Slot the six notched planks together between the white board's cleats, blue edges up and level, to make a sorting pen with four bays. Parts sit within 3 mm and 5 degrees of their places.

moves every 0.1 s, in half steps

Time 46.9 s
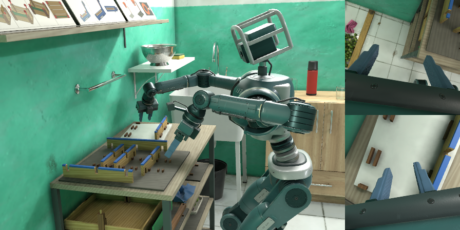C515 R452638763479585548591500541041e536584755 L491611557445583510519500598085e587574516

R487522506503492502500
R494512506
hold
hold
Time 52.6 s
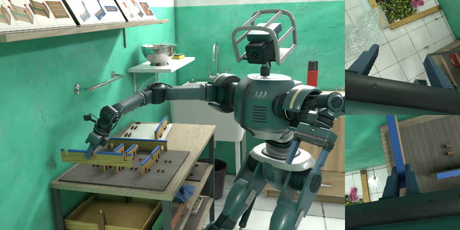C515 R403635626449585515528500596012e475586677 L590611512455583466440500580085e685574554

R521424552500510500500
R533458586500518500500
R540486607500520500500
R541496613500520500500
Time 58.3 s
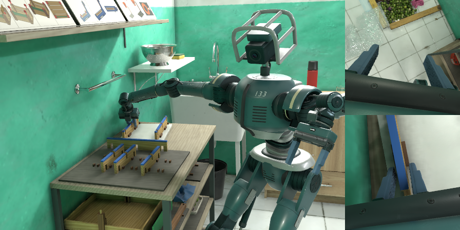C515 R432657793509585551599500483029e496592740 L590611512455583466440500580085e685574554

R500494496
R497480486
R495464478
R495456475
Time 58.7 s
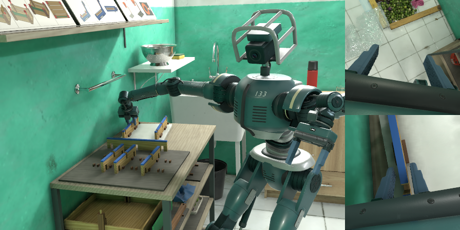C515 R432653790509585551599500483029e497591741 L590611512455583466440500580085e685574554

R497462479
R508474484
R519484486
R533488490
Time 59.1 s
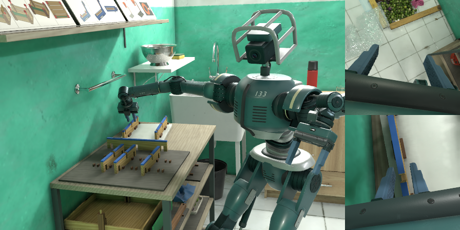C515 R433647787509585551599500483029e501590745 L590611512455583466440500580085e685574554

R543488489
R553474477
R553458463500498500512
R540454450500490500500e549520527
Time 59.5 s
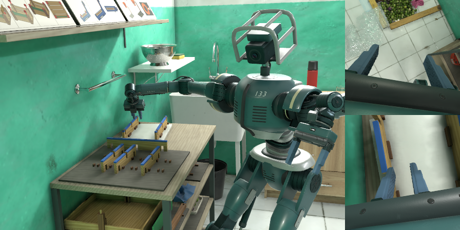C515 R443642782508585551599500484029e513593754 L590611512455583466440500580085e685574554

R524462441499480497500e532518516
R510480440498470496500
R504492443498464496500
R503500444498460496500
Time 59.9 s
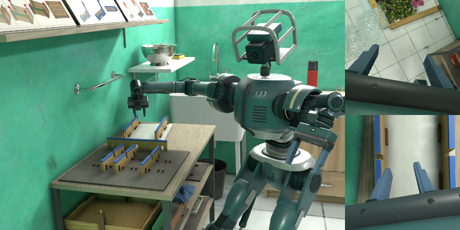C515 R446636770499586552600499504041e520596757 L590611512455583466440500580085e685574554

R503502444497460498500
R503502444497460498500
R504502443497460498500
R504502443495460497500e514508504
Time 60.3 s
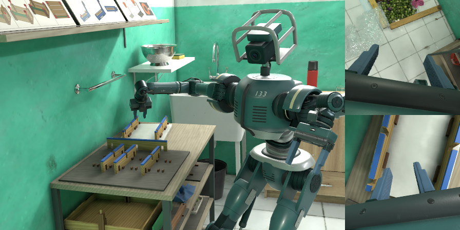C515 R447636758485586548595498532041e525597759 L590611512455583466440500580085e685574554

R504502443495460497500e512510503
R504502443497460498500e514508504
R505502441497460498500e514506504
R505500441497460498500
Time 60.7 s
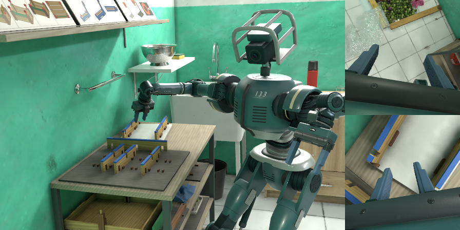C515 R447637748475588541583498555041e528598760 L590611512455583466440500580085e685574554

R506502442497460498500
R506502442497460498500
R508502441497460498500
R506500439497460498500
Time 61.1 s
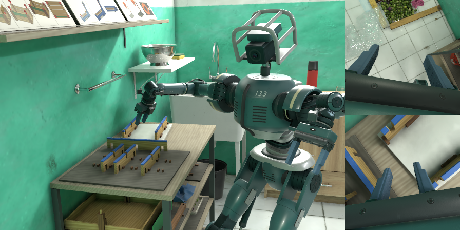C515 R449637734465589529561498579041e529598760 L590611512455583466440500580085e685574554

R506500439497460498500e503508499
R509500439497460498500
R509502439497460498500
R510504440498460496500
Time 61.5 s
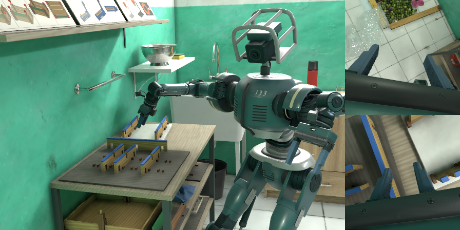C515 R450637721459590516535499594041e530599760 L590611512455583466440500580085e685573554

R510502440499460497500
R510500440499460497500
R509500442499460497500e488502497
R509500442499460497500
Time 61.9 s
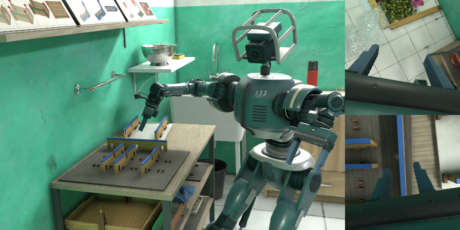C515 R453637709458591504507499600041e528598760 L590612512455583466440500580085e685573554

R511500443499460497500
R512500441502460497500
R514502442502460497500
R514502442499460497500
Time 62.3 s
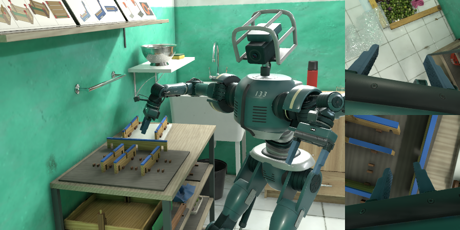C515 R455637696460591493478497597041e523597758 L590611512455583466440500580085e685574554

R514500442499460497500
R514500442500460496500
R514502442502460497500
R514502442501460498500
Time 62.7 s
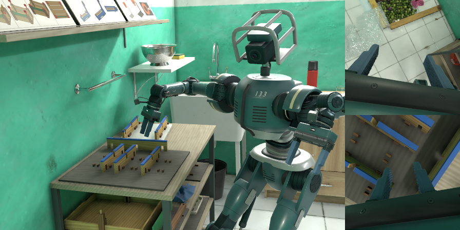C515 R458637684465592483451498587041e518595756 L590611512455583466440500580085e685574554

R514502442499460497500
R515500443500460496500
R515500443500460496500
R516500442501460498500
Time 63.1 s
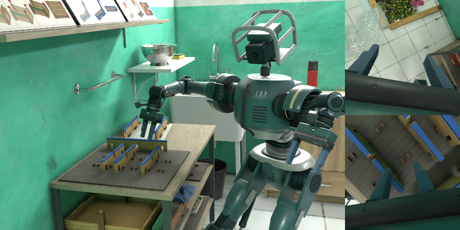C515 R461637672474593475428498569041e511592752 L590611512455583466440500580085e685574554

R516502442501460498500
R516502442500460496500
R517502444500460496500
R515502448499462497500
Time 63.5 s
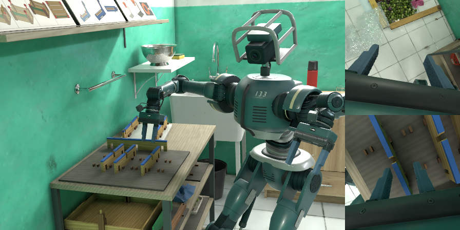C515 R464638660484594470411499545041e502589746 L590611512455583466440500580085e685574554

R513504454501466498500
R508514465501478498500
R504520476500488500500
R500516488
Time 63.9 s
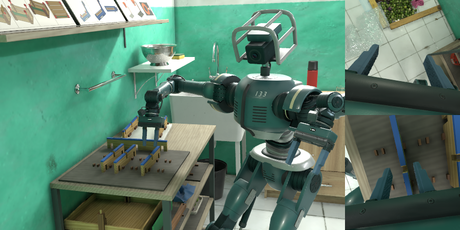C515 R466640652490594468404500529041e497588741 L590611512455583466440500580085e685574554

R500506496
hold
hold
R499514494499500497500e497496493
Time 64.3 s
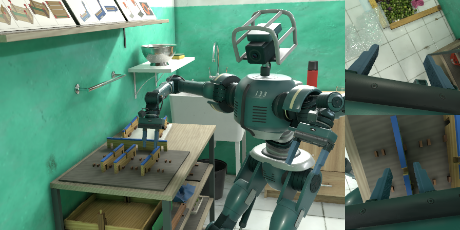C515 R466641652490594468404500528041e496588740 L590611512455583466440500580085e685574554

R497530491e493494488
R494542487
R495544485
R495544485
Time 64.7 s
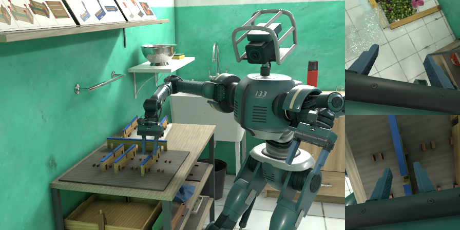C515 R465649649491594468404501528041e494587738 L590611512455583466440500580085e685574554

R497542486
R498534489
R498524492
R499512494
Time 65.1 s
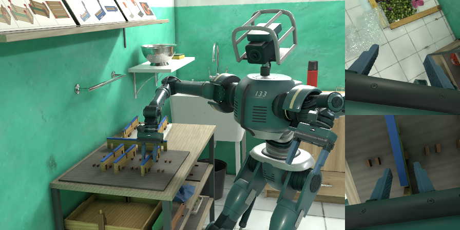C515 R464656647491594468404500528041e491588734 L590611512455583466440500580085e685574554

R499504497
hold
R500500500498500499460
hold
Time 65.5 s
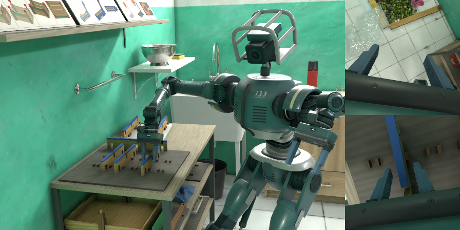C515 R464656646491594467404501528036e491588734 L590611512455583466440500580085e685574554

hold
hold
hold
hold
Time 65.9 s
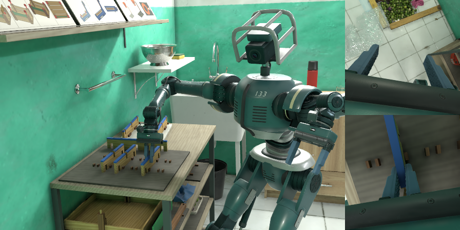C515 R464656646491594467404501528012e491588734 L590611512455583466440500580085e685574554

R502500501
hold
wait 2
R500482500500500500500
R500462500
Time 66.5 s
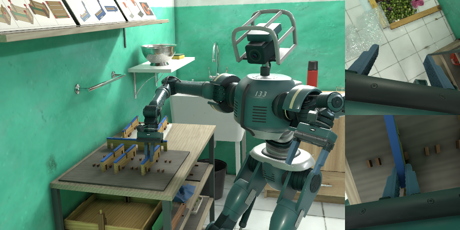C515 R464654647491594467404501528012e491588735 L590611512455583466440500580085e685574554

R500440500
R500426500
R496408502
R493402510502502501500
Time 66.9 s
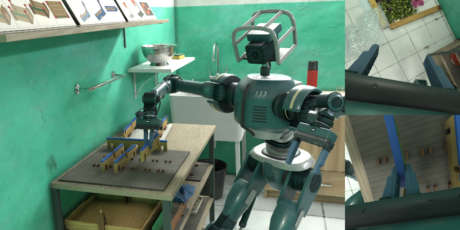C515 R464640647491594467404501528012e493586736 L590611512455583466440500580085e685574554

R489424536502516501500
R483456563500528500500
R478482581500536500500
R474492588502538501500
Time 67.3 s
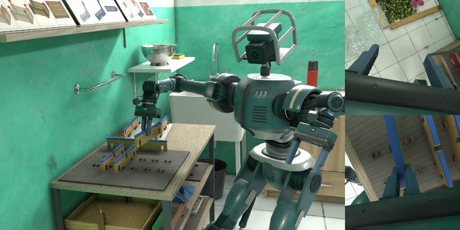C515 R461629660484594469412501547012e499587743 L590611512455583466440500580085e685574554

R475498591503538499500
R473500592502538501500
R475500594502538501500e552528534
R476500592502538501500e548530529
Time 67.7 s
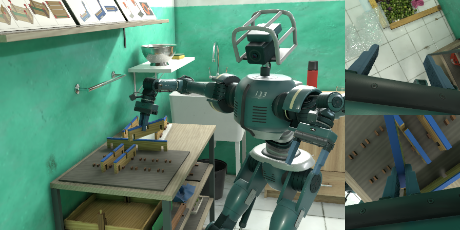C515 R456629680476594475428500569012e510592752 L590612512455583466440500580085e685574554

R476500592500538500500e546526525
R475500594500538500500e544518521
R475500594502538501500e540518519
R476498592502538501500e531518511
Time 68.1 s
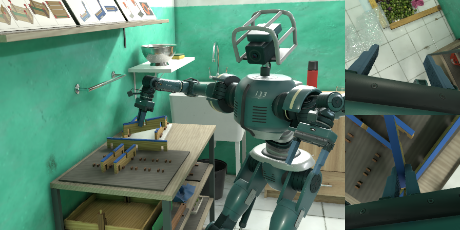C515 R451629697471594481447501585012e520597757 L590611512455583466440500580085e685574554

R476498592503538499500
R476498592500538500500
R478500593502538501500
R478498593502538501500
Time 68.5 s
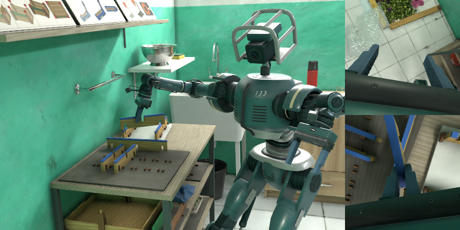C515 R446629718467594491475500597012e526599759 L590611512455583466440500580085e685573554

R478498593502538501500e514508504
R478498593502538501500e506506502
R478498593502538501500e506506502
R480502590500536500500e500500500
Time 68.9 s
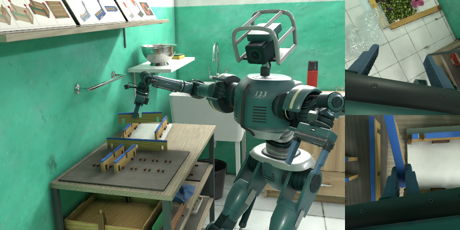C515 R441629738466594501502500600012e528600760 L590611512455583466440500580085e685574554

R483518575500532500500
R486534555502524501500
R494542532502514501500
R499538513
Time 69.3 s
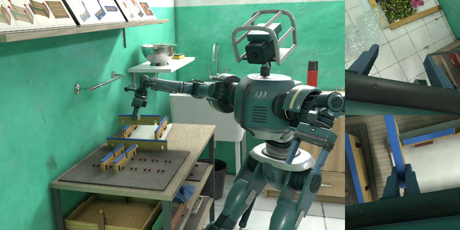C515 R439636748466594506517500599012e529600760 L590611512455583466440500580085e685574554

R501522503
R500508500
hold
hold
R501508498
